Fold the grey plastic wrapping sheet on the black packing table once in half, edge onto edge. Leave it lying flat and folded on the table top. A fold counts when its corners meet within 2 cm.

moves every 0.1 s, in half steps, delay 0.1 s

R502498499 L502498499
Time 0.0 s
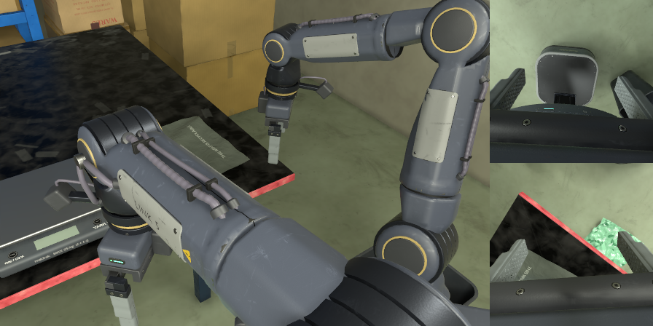C538 R522638443500600500480500402110e579553396 L470622337500600500520500598110e520556277

R502494499 L502494499
R502482499e500482500 L503482497e500482500
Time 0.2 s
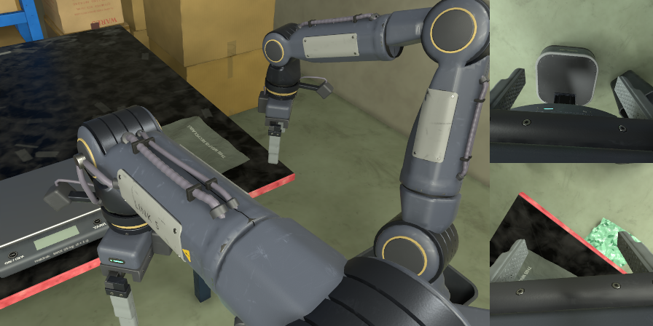C538 R522638443500600500480500402110e579553396 L470622337500600500520500598110e520556277

R500464497e500464500 L503466497e500464500
R502450496e500456500 L500452497e500456500
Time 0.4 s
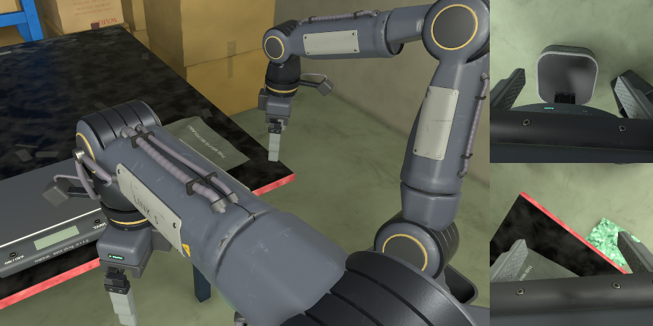C538 R522636443500600500480500402110e580552396 L471619337500600500520500598110e520555277

R503448497e502458499 L500448497e500458500
R502450499e502458499 L502450499e500458500
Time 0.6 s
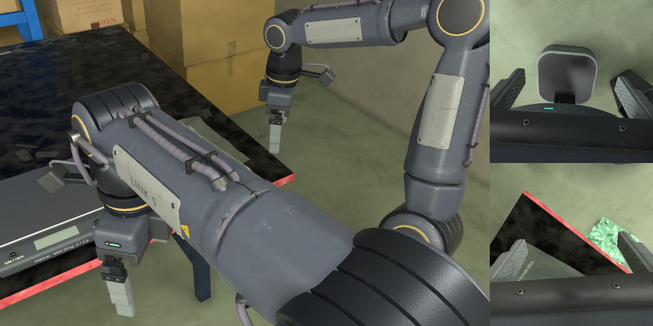C538 R522630443500600500480500402110e580547396 L470614337500600500520500598110e520550277

R500456497e500458500 L503456497e500458500
R500456497e500458500 L503456497e500458500
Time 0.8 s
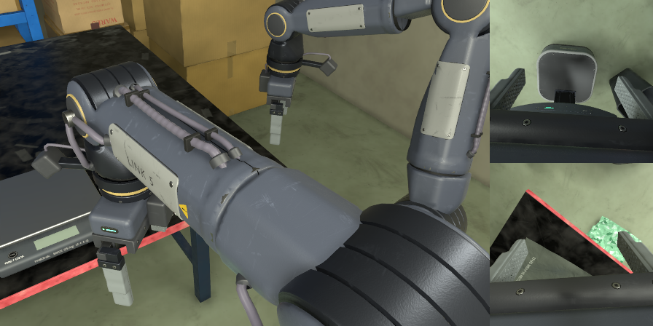C538 R522625443500600500480500402110e580543396 L470609337500600500520500598110e520546277

R502456496e500458500 L502456496e500458500
R503460497e498458501 L500460497e500458500
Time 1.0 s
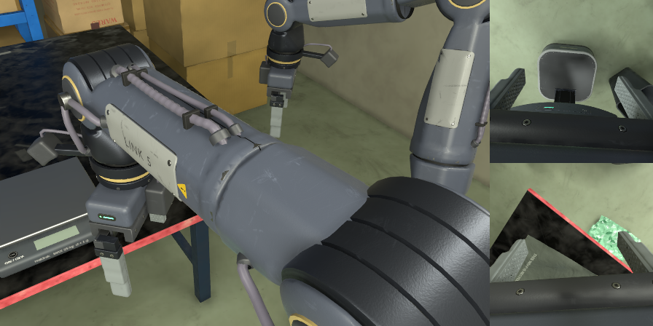C538 R522620443500600500480500402110e580538396 L471604337500600500520500598110e520541277

R502472499e495460504 L502474499e497460500
R502486499 L502488499
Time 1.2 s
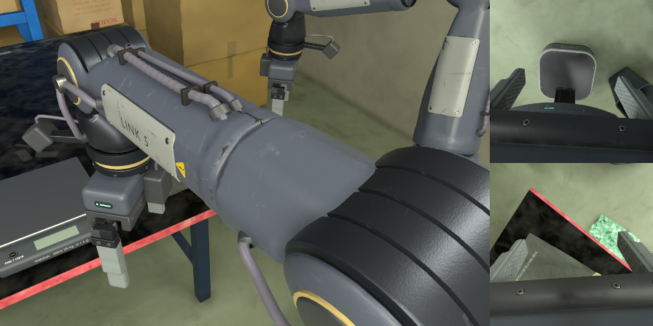C538 R522616443500600500480500402110e580534396 L470600337500600500520500598110e520537277

hold
hold
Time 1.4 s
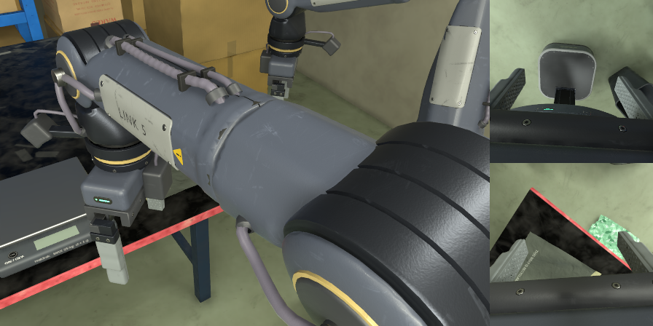C538 R522616443500600500480500402110e579531396 L470600337500600500520500598110e520533277

hold
L503496497
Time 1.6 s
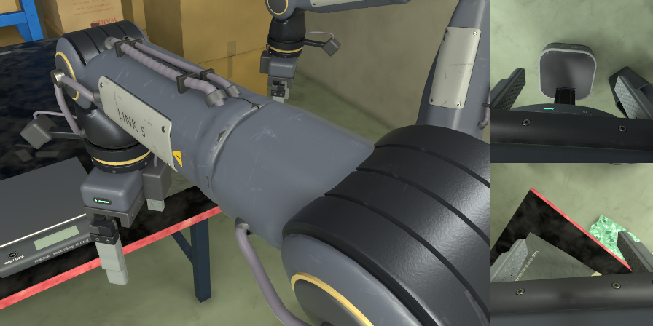C538 R522616443500600500480500402110e579531396 L470600337500600500520500598110e520534277

R496502501501500502495 L501504502504500499497
R472518519502500506500 L503528519516500497500
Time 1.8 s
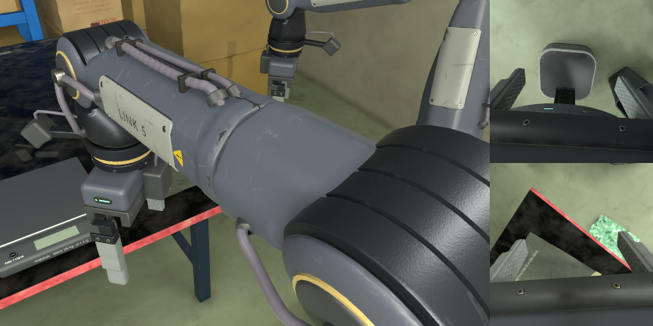C538 R522616443500600500480500402110e579531396 L470600337500600500520500598110e520534277

R448532534501498510489 L504552536527500495494
R437540543502498511500 L504562544534500494500
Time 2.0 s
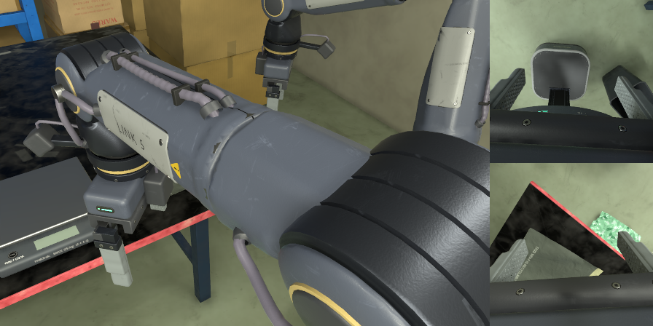C538 R518619446497600501481500402110e577532398 L471604340502600507520492598105e519534276

R436542545503498513484 L505562546536500493496
R434542546503498513500 L505562546536500493500
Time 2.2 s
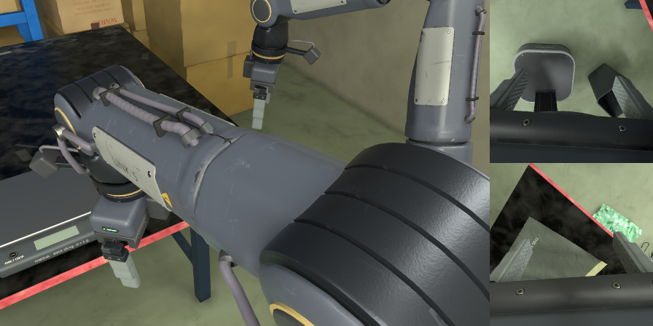C538 R511623451493600501481500402094e572534403 L471611346504598520519480596100e517535275

R434544546502498514493 L505562546536500493497
R434544546503498516500 L504560544534500494500
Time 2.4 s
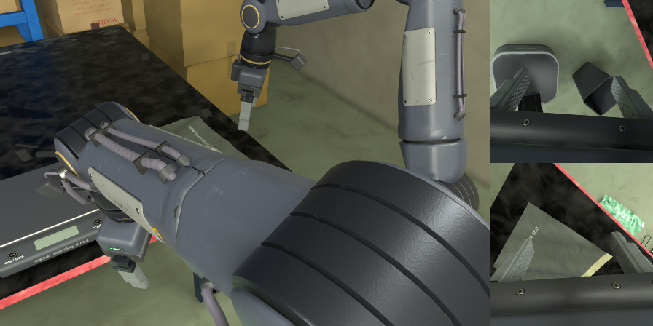C538 R503628456489599501482499402088e566536407 L471618351507594532519467593097e514536274

R431546546503498516494 L504562544536500496496
R431544546505498515500 L504560544536500493500
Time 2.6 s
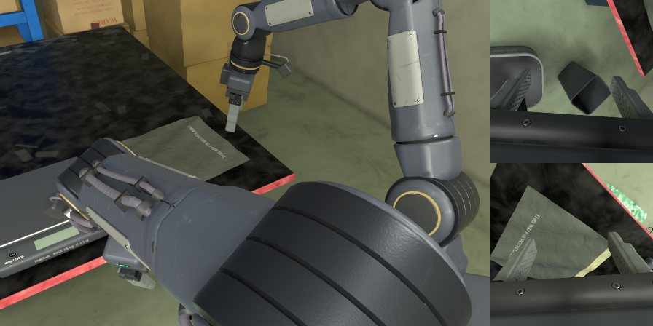C538 R496633461483599502483499401081e560540412 L471624356509589544518455588093e510539273

R428548548505498515493 L507562544536500493497
R430548547503498516500 L505558543534500494500
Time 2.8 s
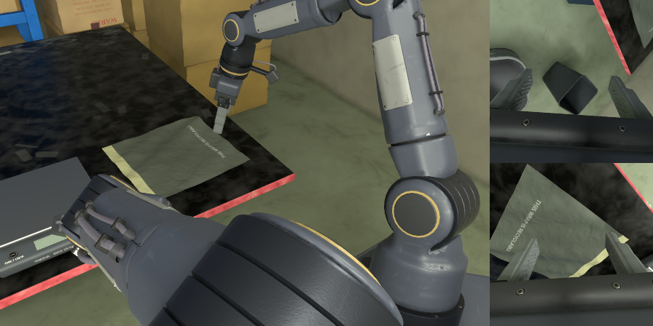C538 R489639466479598503484500401075e555545417 L472631361512583555516444581090e504542272

R428550548504498517496 L505560543536500493497
R428550548504498517500 L502558543536500493500
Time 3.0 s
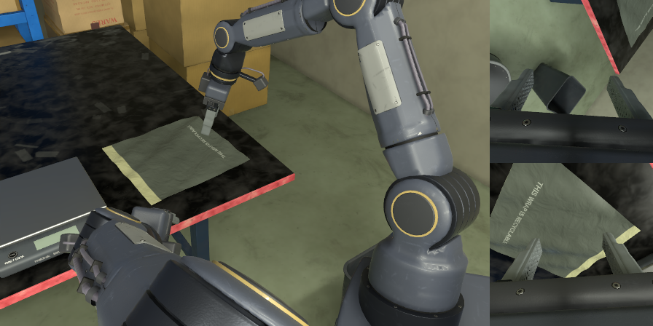C538 R481644472473596503485499401070e550551422 L472638366513575565515433573087e497548270

R430552547503498516500 L504558541536500493496
R434554546503498513500 L505558543536500493500
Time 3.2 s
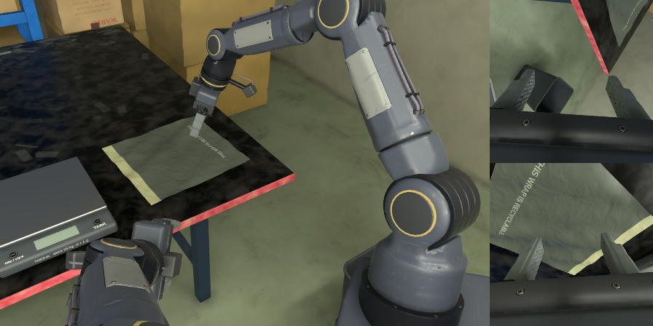C538 R473650477467594504485500401070e546557426 L473644371515565574513424564083e489558268

R440550541503498510500 L504554541534500494497
R443546538502498511500 L504556541536500493500
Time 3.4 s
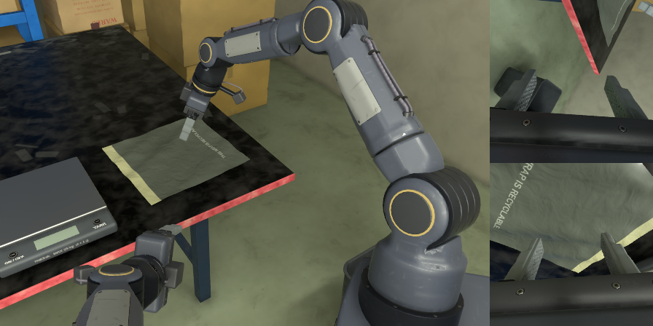C538 R466656482464593505486500401070e541566431 L473651376517554582511416553080e480571264

R448542534501498510500 L503554540536500493497
R452542533502498509500 L501556538536498493500
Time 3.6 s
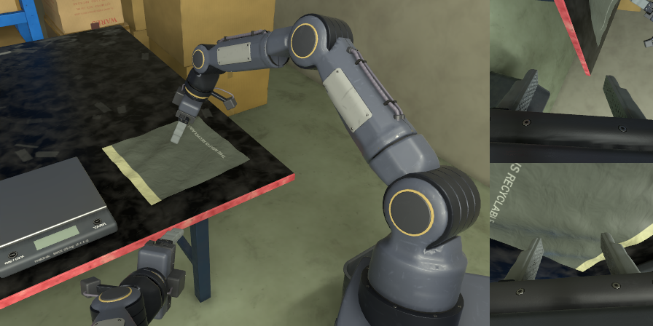C538 R460662487460592505487500401070e537574434 L473657380519543588508410542077e473589261

R458536528504500507500 L503556540534498494496
R476520515 L504556539534500494500
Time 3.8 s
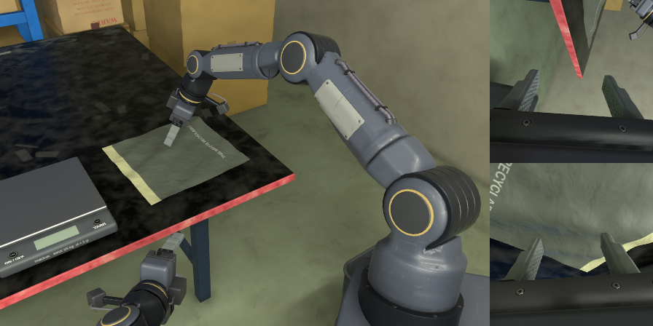C538 R455666490458590505488500401070e533583436 L473663385519530593506405530073e471608259

L506554537534500494497
R502496499 L504556536536500493500
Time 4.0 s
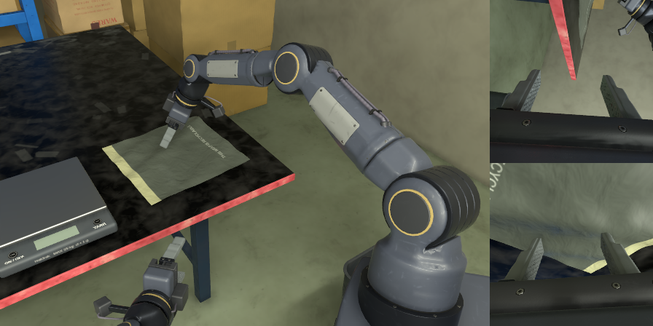C538 R452668492457590506487500401070e531589436 L473669389520518596503402518070e472626260

L503548531532500494500
L503530519519500497500
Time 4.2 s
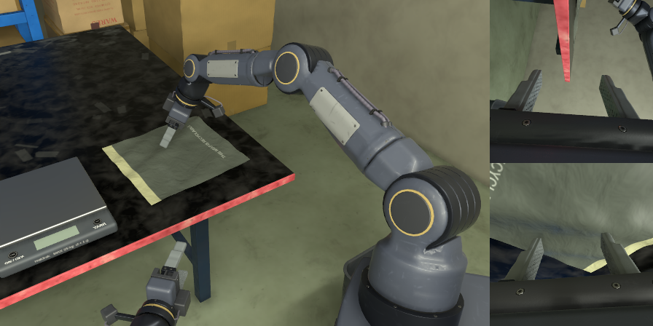C538 R453668492457590506487501401070e531589436 L473675393520505598501400505070e477642263

L502510506
hold
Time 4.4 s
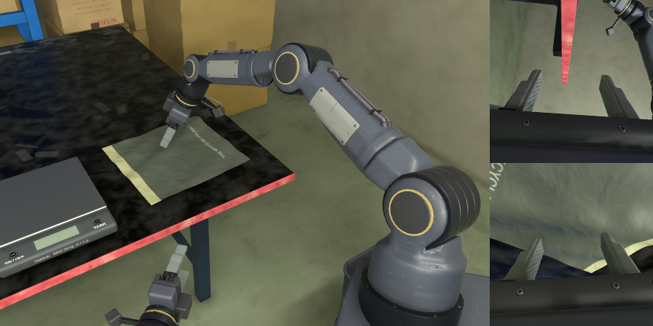C538 R452668492457590506487500401070e531589436 L473677395520500598500400500070e481650266

hold
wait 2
R503494497 L503496497
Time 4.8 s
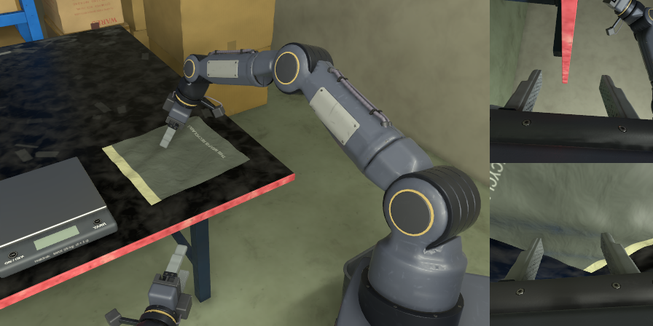C538 R453668492457590506487501401070e531589436 L473678395520500598500400500070e481650266

L505496496
hold
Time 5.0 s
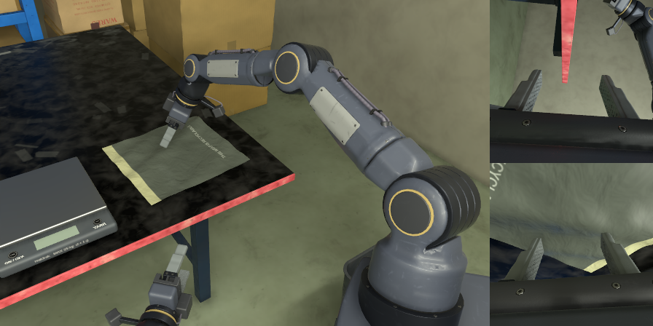C538 R453668492457590506487501401070e531589436 L474677395520500598500400500070e481650266

R502496496
hold
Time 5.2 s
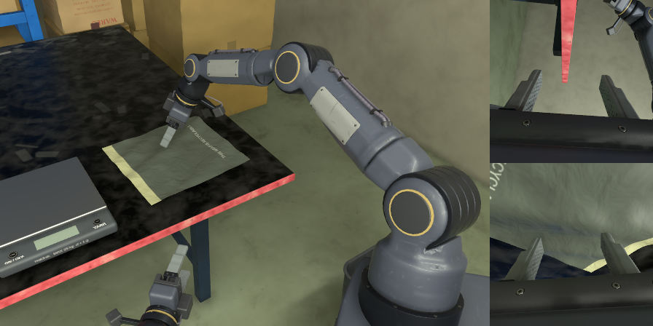C538 R453668492457590506487500401070e531588436 L474677395520500598500400500070e481650266

hold
R502500499
R502504499
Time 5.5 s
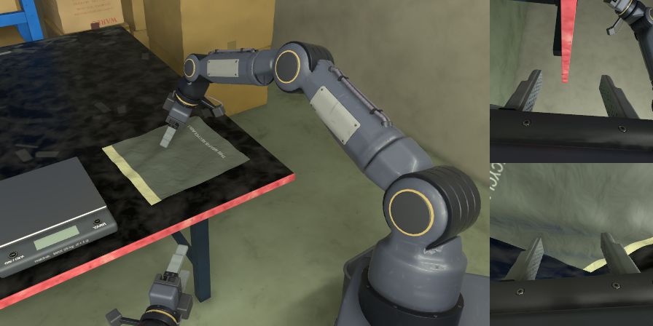C538 R453668491457590506487501401070e531588436 L474677395520500598500400500070e481650266

R503508497
R503510497
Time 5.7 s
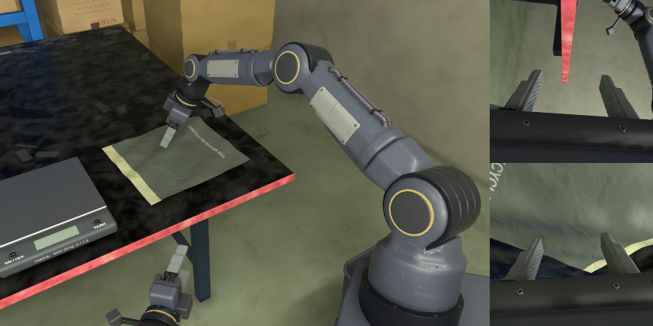C538 R453668492457590506487501401070e531589436 L474677395520500598500400500070e481650266

R502510496
R502510496
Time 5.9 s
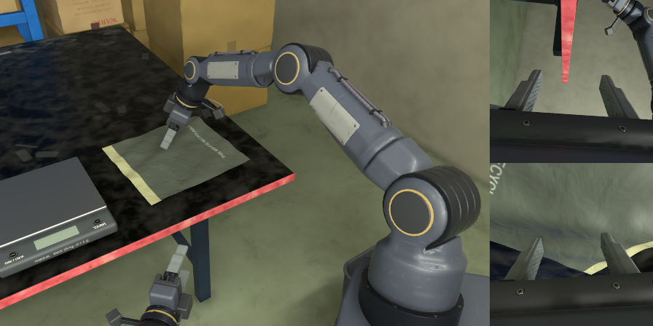C538 R453670492457590506487501401070e531589436 L474677395520500598500400500070e481650266

R502510496
R503508497
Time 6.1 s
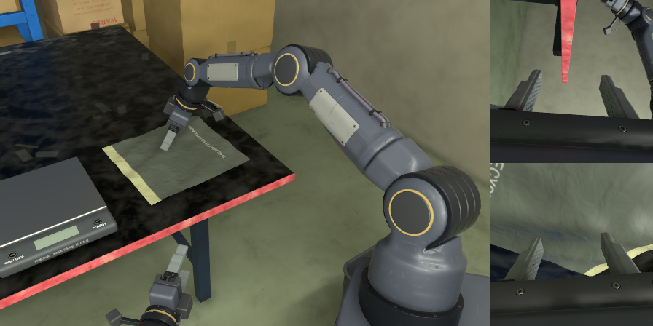C538 R453671491457590506487501401070e531590436 L474677395520500598500400500070e481650266

R502508499
R502508499
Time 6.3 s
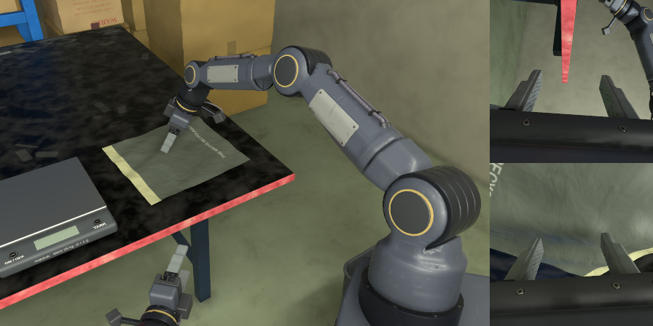C538 R453672491457590506487500401070e531591436 L474677395520500598500400500070e481650266

R502508499
R503508497
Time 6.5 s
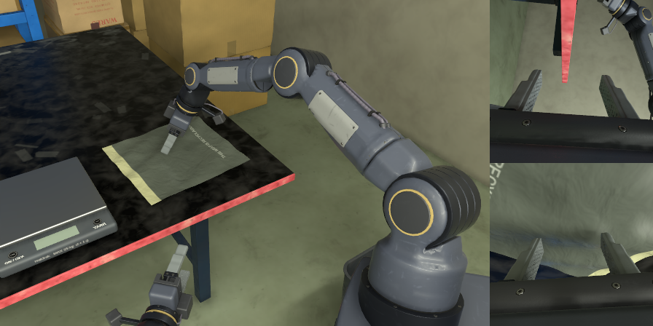C538 R453674491457590506487500401070e531592437 L474677395520500598500400500070e481650266

R502510496
R502510496
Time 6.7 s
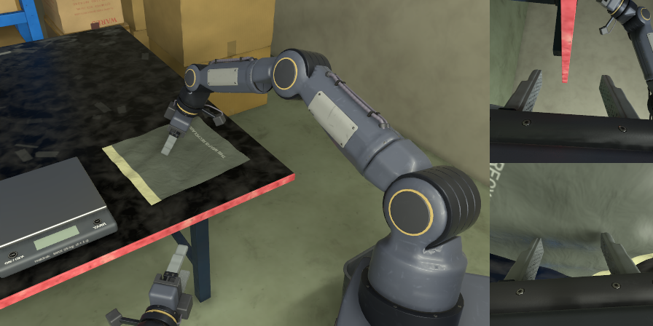C538 R453675492457590506487501401070e531592437 L474677395520500598500400500070e481650266

R500508497
R502508499
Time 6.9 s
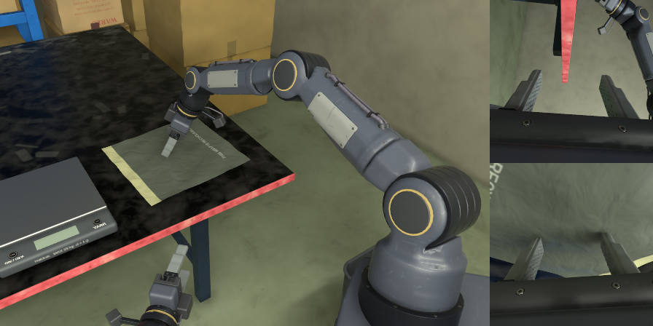C538 R453676491457590506487500401070e530593437 L474677395520500598500400500070e481650266

R502498499
R503498497
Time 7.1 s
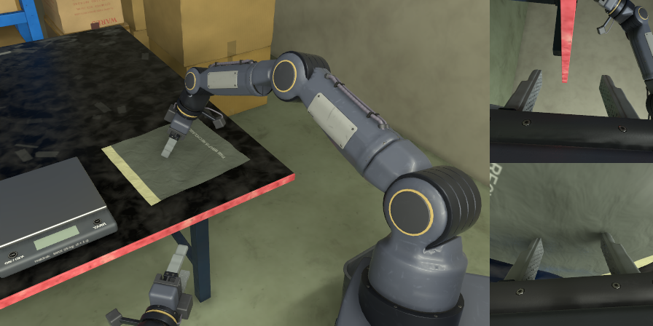C538 R453676491456590506487500401070e530594437 L474677395520500598500400500070e481650266

hold
hold
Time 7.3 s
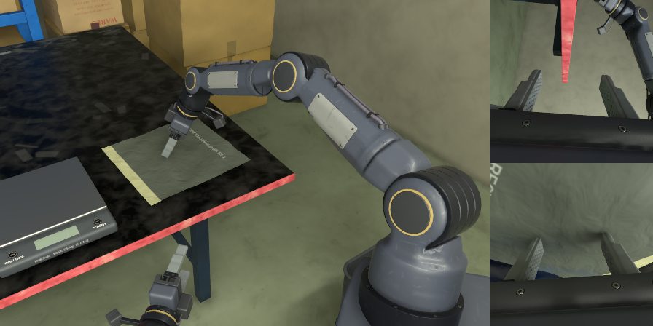C538 R453676492457590506487500401070e530593437 L474677395520500598500400500070e481650266

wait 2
R502498496
R512498487
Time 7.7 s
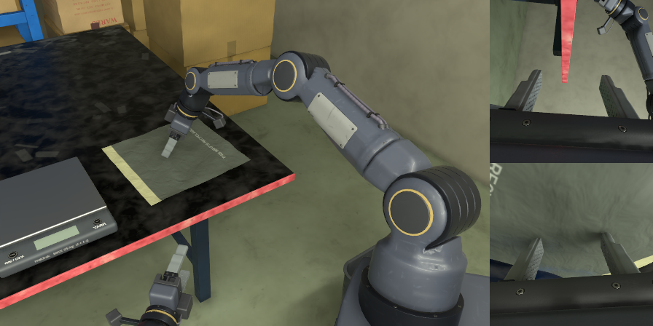C538 R453676491457590506487500401070e530593437 L474677395520500598500400500070e481650266

R526498475500502500500
R542500464
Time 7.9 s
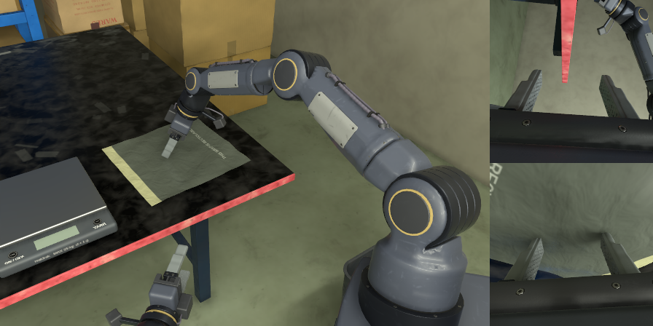C538 R454676491457590506487500401070e531591437 L474677395520500598500400500070e481650266

R555500453500502500500
R559500449500502500500
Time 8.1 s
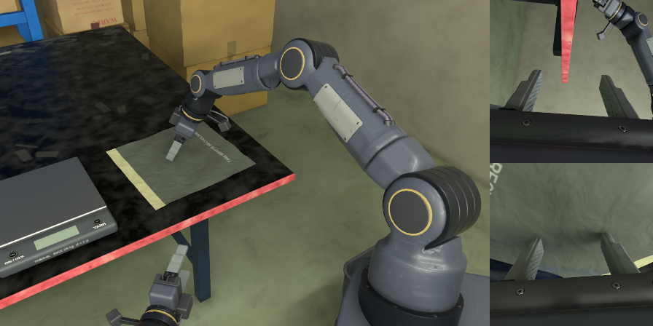C538 R458676487457590506486500401070e535585437 L474677395520500598500400500070e481650266

R559500449502502499500
R558500448502504499500
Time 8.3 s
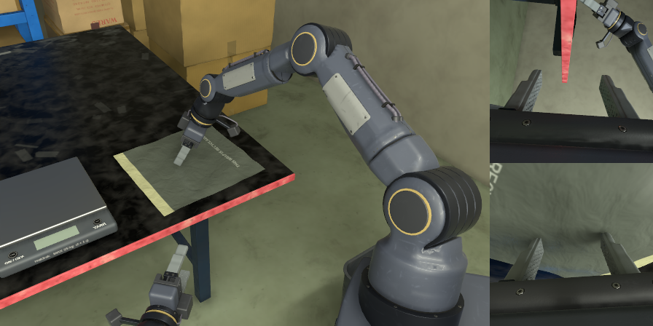C538 R464676482456590507485500401070e539578437 L474677395520500598500400500070e481650266

R559500449
R559500449500502500500
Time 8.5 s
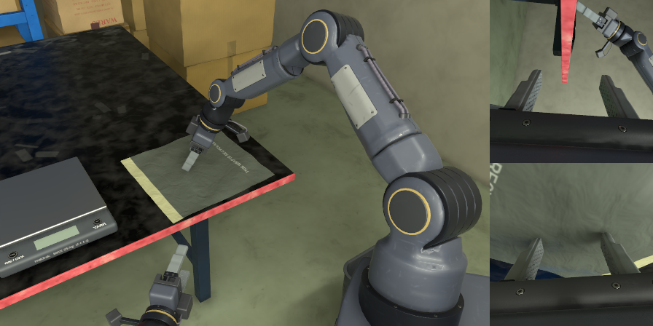C538 R470676476457590508484501401070e543572435 L474677395520500598500400500070e481650266

R561500448500502500500
R559500449
